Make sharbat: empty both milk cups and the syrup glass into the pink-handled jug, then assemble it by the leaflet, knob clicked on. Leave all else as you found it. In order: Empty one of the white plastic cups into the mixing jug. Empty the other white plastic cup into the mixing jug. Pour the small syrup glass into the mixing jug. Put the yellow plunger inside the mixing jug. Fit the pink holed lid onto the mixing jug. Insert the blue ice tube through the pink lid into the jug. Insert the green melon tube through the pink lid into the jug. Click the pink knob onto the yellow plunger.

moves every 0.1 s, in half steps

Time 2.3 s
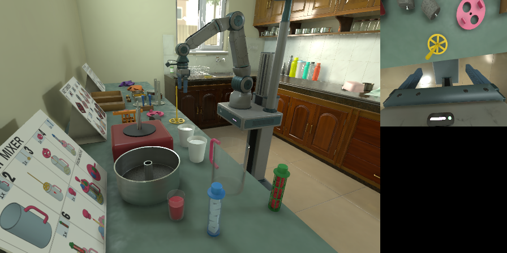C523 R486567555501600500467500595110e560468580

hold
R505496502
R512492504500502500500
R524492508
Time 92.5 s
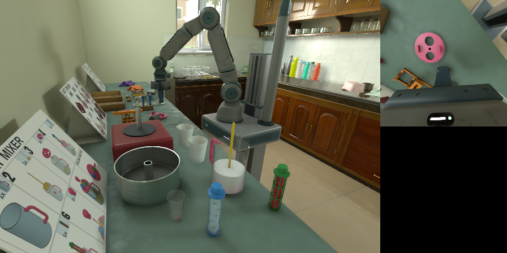C523 R454584548500600500594500465000e521471532

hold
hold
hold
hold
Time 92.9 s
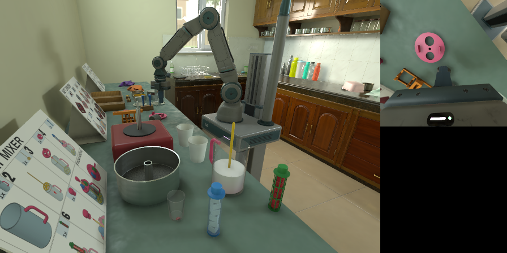C523 R454584548500600500594500465000e521471532

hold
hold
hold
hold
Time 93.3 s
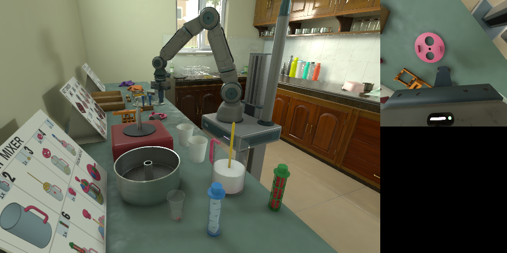C523 R454584548500600500594500465000e521471532

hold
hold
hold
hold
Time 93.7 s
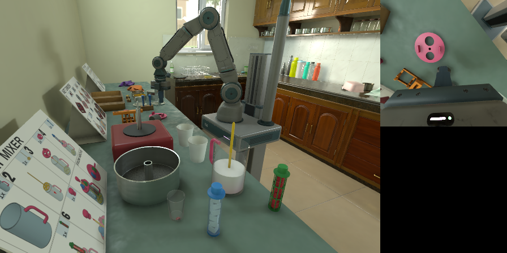C523 R454584548500600500594500465000e521471532

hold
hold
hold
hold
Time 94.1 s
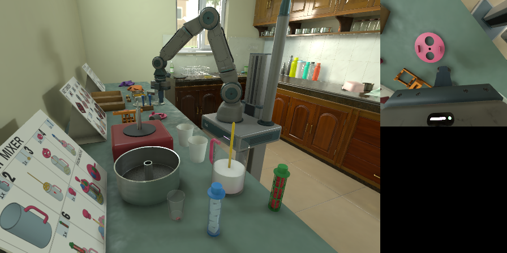C523 R454584548500600500594500465000e521471532

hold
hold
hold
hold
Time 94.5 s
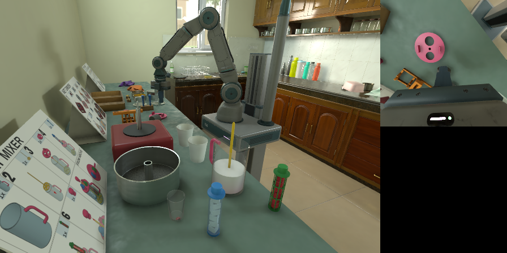C523 R454584548500600500594500465000e521471532

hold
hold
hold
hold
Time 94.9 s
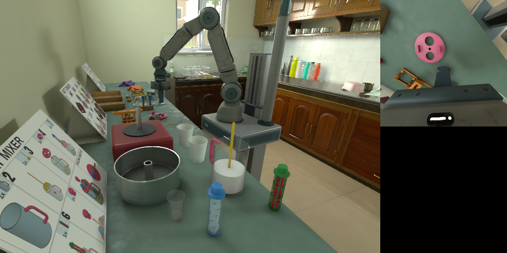C523 R454584548500600500594500465000e521471532

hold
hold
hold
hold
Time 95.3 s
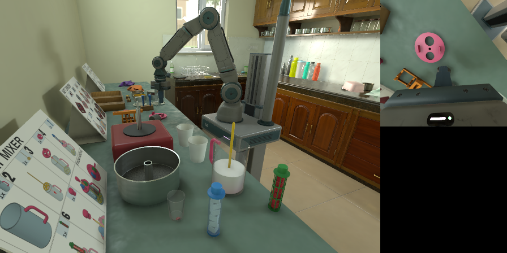C523 R454584548500600500594500465000e521471532

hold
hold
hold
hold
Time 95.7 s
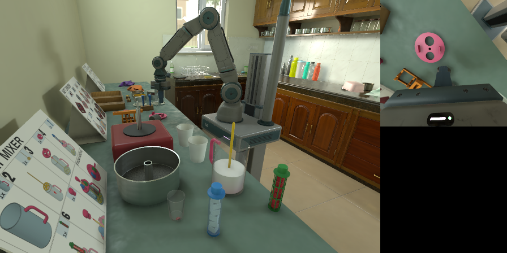C523 R454584548500600500594500465000e521471532

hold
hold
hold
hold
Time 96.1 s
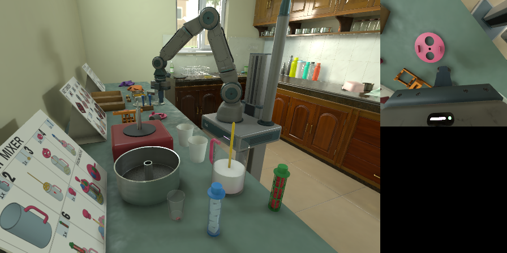C523 R454584548500600500594500465000e521471532

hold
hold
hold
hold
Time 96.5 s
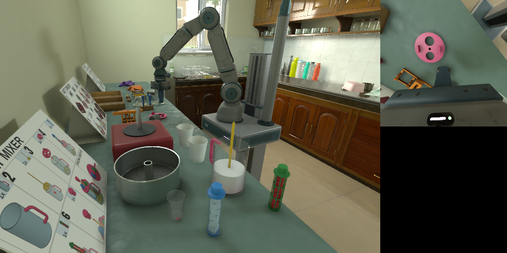C523 R454584548500600500594500465000e521471532

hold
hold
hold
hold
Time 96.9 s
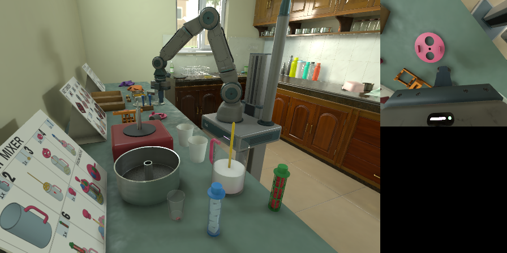C523 R454584548500600500594500465000e521471532

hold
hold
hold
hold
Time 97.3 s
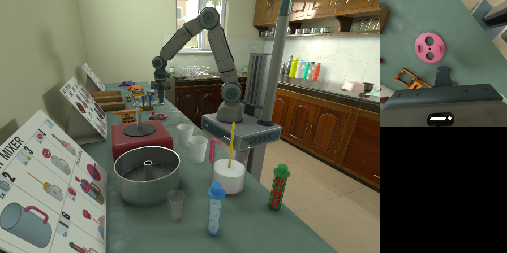C523 R454584548500600500594500465000e521471532

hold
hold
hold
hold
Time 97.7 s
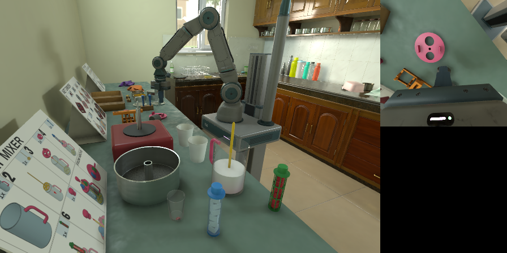C523 R454584548500600500594500465000e521471532

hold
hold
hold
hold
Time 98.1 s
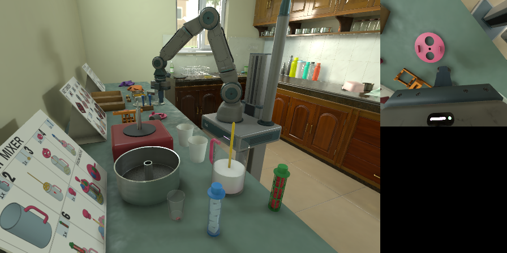C523 R454584548500600500594500465000e521471532

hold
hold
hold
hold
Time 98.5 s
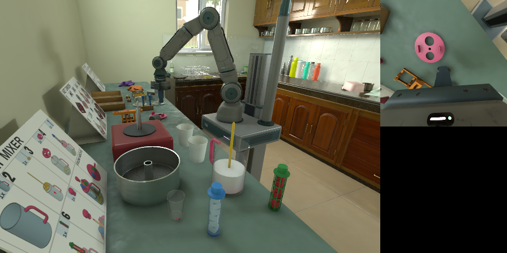C523 R454584548500600500594500465000e521471532

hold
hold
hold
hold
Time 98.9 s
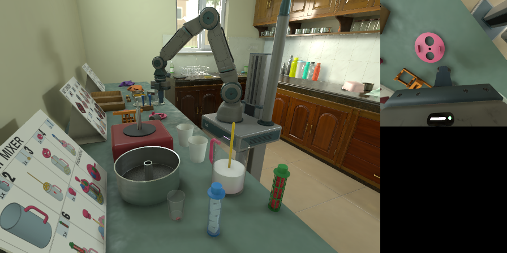C523 R454584548500600500594500465000e521471532

hold
hold
hold
hold
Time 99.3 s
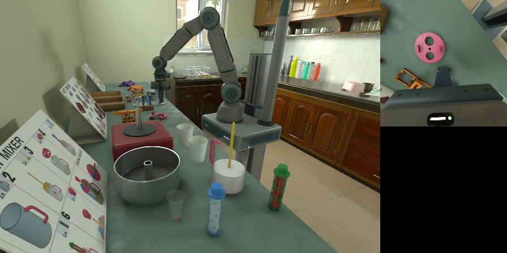C523 R454584548500600500594500465000e521471532

hold
hold
hold
hold
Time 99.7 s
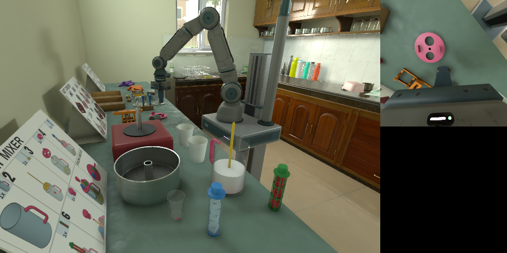C523 R454584548500600500594500465000e521471532

hold
hold
R495496510500504500540
R490492520500508500540
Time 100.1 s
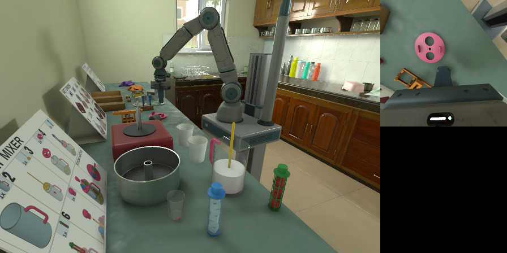C523 R453584549500600500593500464013e521471532

R480502534500514500540
R473516545500516500540
R468536549500516500540
R472546546500512500530
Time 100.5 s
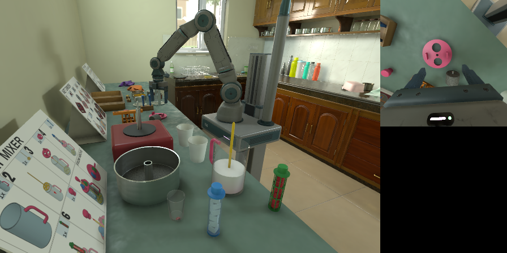C523 R448587557500600500589500454093e514474536

R481544530
R491532516
R498518505
hold
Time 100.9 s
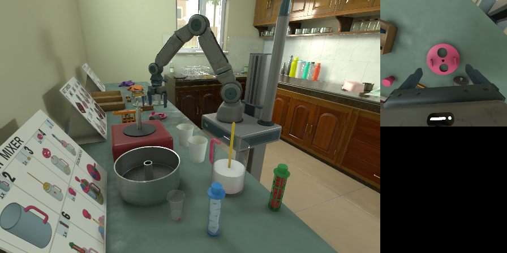C523 R445594562500600500588500452110e508478538

R500500500500498500500
hold
R500500500
hold
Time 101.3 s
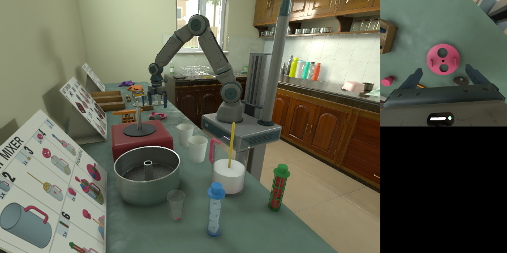C523 R445594562500600500588500453110e508478538

hold
hold
hold
hold
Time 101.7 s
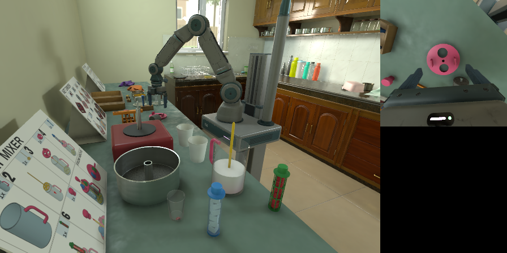C523 R445594562500600500588500453110e508478538

hold
hold
hold
hold
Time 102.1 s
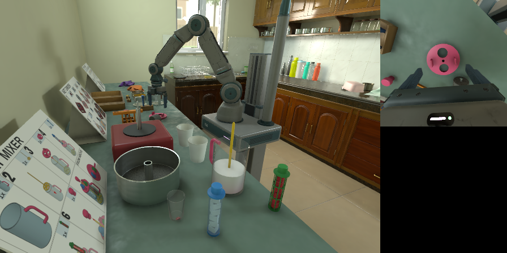C523 R445594562500600500588500453110e508478538

hold
hold
hold
R500516500
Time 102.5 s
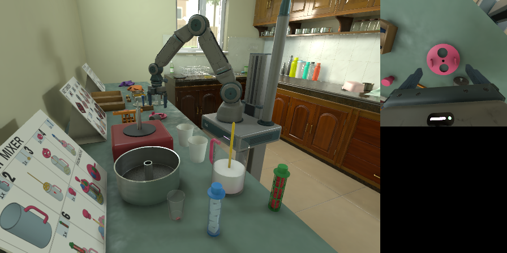C523 R445594562500600500588500453110e508478538

R498534501
R498558501
R500568500
R500554500
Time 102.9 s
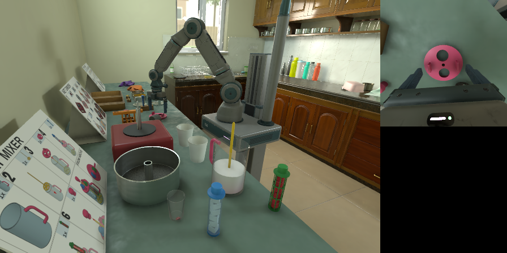C523 R445605562501600500588499453110e501482540

R500532500
R500514500
hold
hold
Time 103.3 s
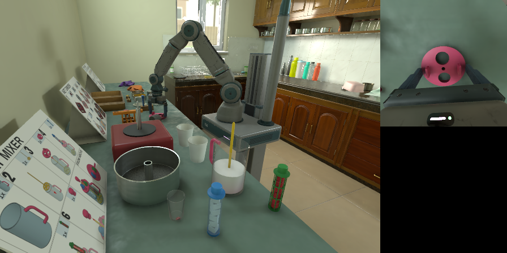C523 R445609562500600500588500453110e499484541

R500498500500500500460
R500500500500500500460
R500500500500500500460
R500502500500500500460
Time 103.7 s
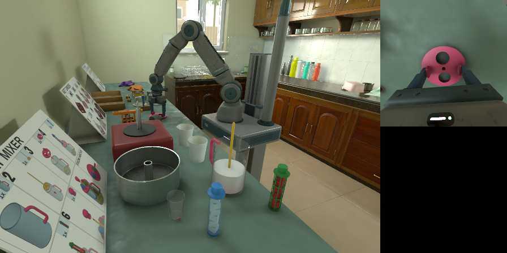C523 R445609562500600500588500453083e499484541

R500502500500500500490
R500502500500500500490
R500502500500500500490
hold
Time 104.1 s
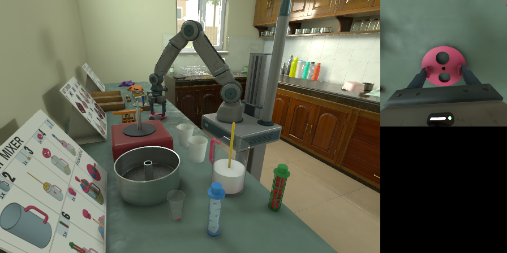C523 R445609562500600500588500453083e499484541

hold
hold
hold
hold
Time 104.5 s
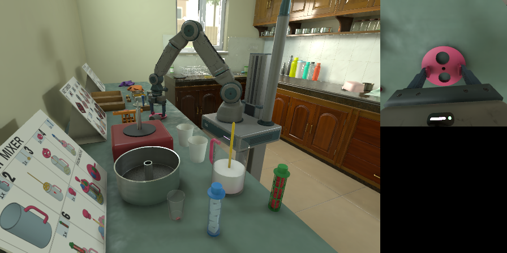C523 R445609562500600500588500453083e499484541

hold
hold
hold
hold
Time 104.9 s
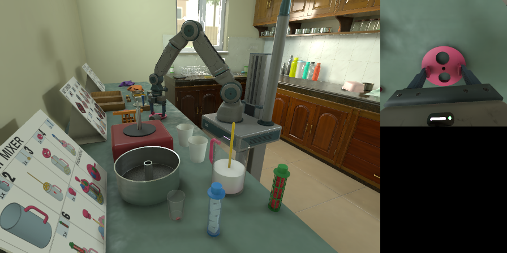C523 R445609562500600500588500453083e499484541

hold
hold
hold
hold
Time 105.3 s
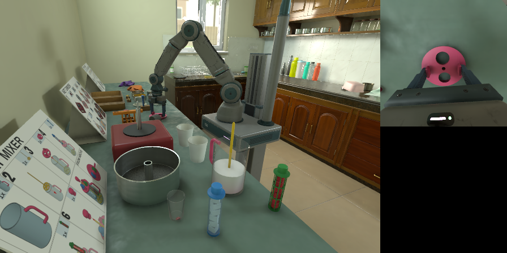C523 R445609562500600500588500453083e499484541

hold
hold
R500492500
R499478498
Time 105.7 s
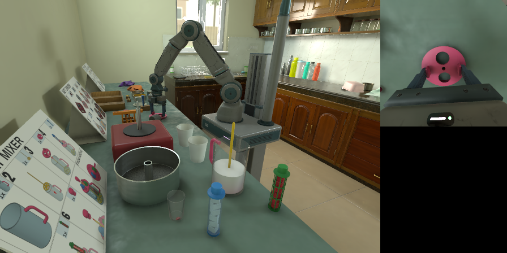C523 R445609562500600500588500453083e499484541

R502454495
R507432489500498500500
R514410474500494500500e565458479
R523400458500492500500e577454473
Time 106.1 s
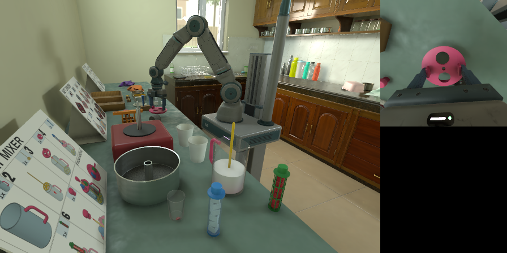C523 R446596559500600500589500455083e508477537

R533402438500490500500e586454466
R542414420500486500500
R549432404500484500500
R555446396499482498500
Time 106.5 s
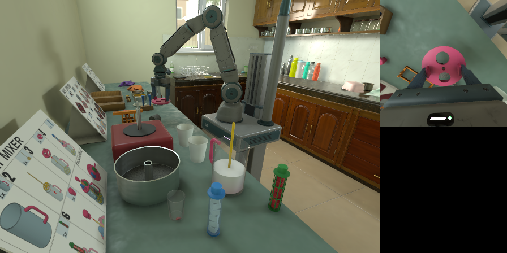C523 R455578543499600500593501463083e527469530

R558456388499480498500
R558464387499480498500
R559468384500480500500
R559468384500480500500
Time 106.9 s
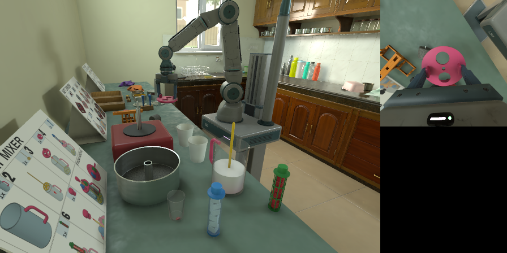C523 R467569520500600501597500477083e543465525

R559466384499480498500
R557464385497482499500
R555462385497482499500
R555458385497482499500
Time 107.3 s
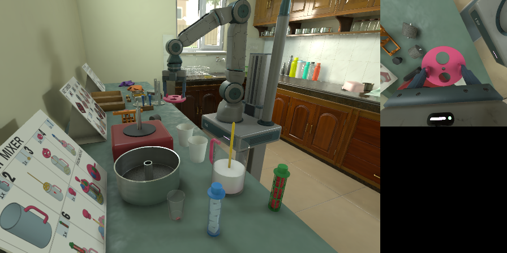C523 R480562497500600500600500490083e555464523

R555456383500482500500
R555456383500482500500
R555456385499482498500
R553456386497482499500
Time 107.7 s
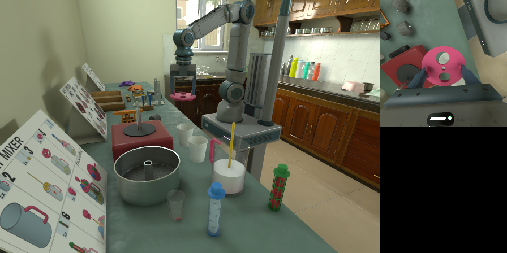C523 R492553473500600501600500503083e558464523

R555458383497482499500
R554462382497480499500
R554468382500480500500
R556472383500480500500
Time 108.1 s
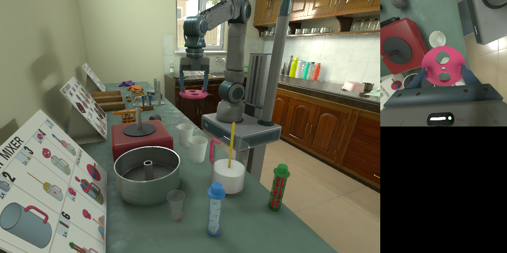C523 R503545449500600501599500517083e552464519

R556478381497480499500
R556484381497478499500
R556492381499478498500
R558500380500478500500
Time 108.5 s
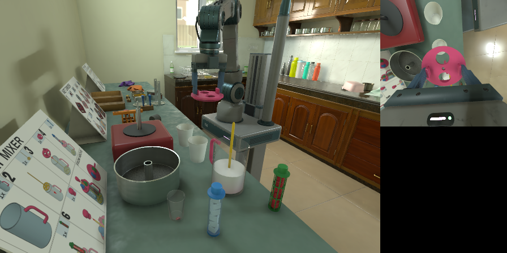C523 R516541424500600501595500532083e540467507

R558508380498478501500e437536412
R556514383498478501500
R548520396497480499500
R542524413497482499500
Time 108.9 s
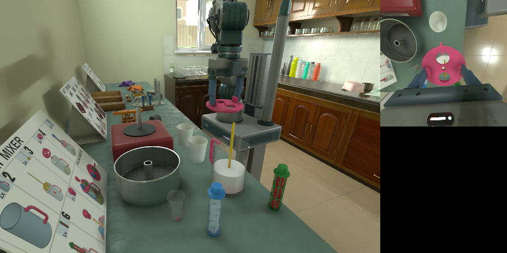C523 R527544400500600501589500546083e529476488

R528520441498488501500
R517514464500492500500
R507508485
R502502495
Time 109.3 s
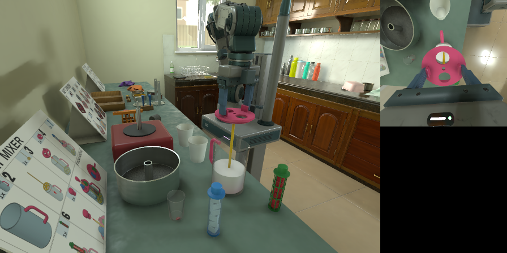C523 R532547391500600501585500552083e528481479

R500500500
hold
hold
hold
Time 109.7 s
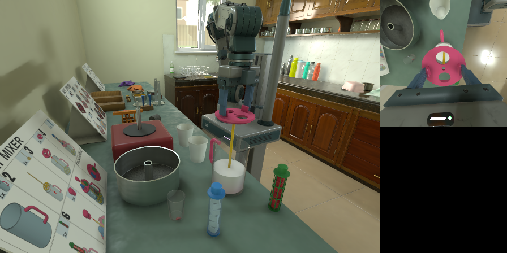C523 R532547391500600500585500552083e528481479

hold
hold
hold
hold
